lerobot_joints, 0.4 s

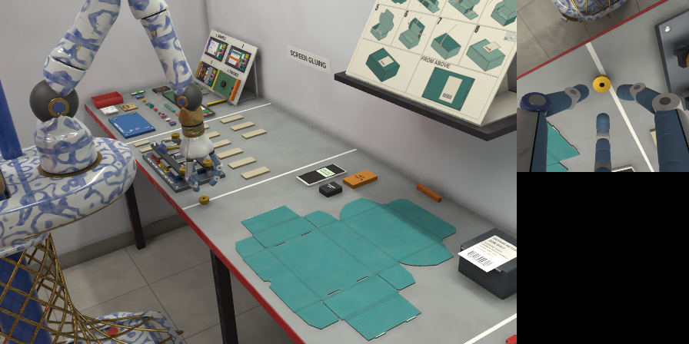R joints 1 33 -16 134 35 15 -83, 373 -91 67, 1 -1 -100, 82 57 1, 40, tips 0 -28 146, 24 14 146, -24 14 146. Torso joints 559. Base. Camera -121 -1381 808, 41 78 -47, 86 -50 -7
{"j1.pos": 1.2, "j2.pos": 33.4, "j3.pos": -16.2, "j4.pos": 134.1, "j5.pos": 34.5, "j6.pos": 15.2, "j7.pos": -83.0, "grip.pos": 28, "thumb_x.pos": 0.0, "thumb_y.pos": -28.0, "thumb_z.pos": 146.2, "index_x.pos": 23.9, "index_y.pos": 14.0, "index_z.pos": 146.2, "middle_x.pos": -24.1, "middle_y.pos": 14.1, "middle_z.pos": 146.4, "t1.pos": 558.5, "forward.pos": 0.0, "left.pos": 0.0, "turn_left.pos": 0.0}

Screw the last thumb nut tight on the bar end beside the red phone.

{"j1.pos": 6.4, "j2.pos": 36.6, "j3.pos": -10.8, "j4.pos": 133.6, "j5.pos": 33.7, "j6.pos": 11.3, "j7.pos": -89.4, "grip.pos": 28, "thumb_x.pos": 0.0, "thumb_y.pos": -27.9, "thumb_z.pos": 146.1, "index_x.pos": 24.1, "index_y.pos": 14.2, "index_z.pos": 146.3, "middle_x.pos": -23.5, "middle_y.pos": 14.0, "middle_z.pos": 146.4, "t1.pos": 558.5, "forward.pos": 0.0, "left.pos": 0.0, "turn_left.pos": 0.0}
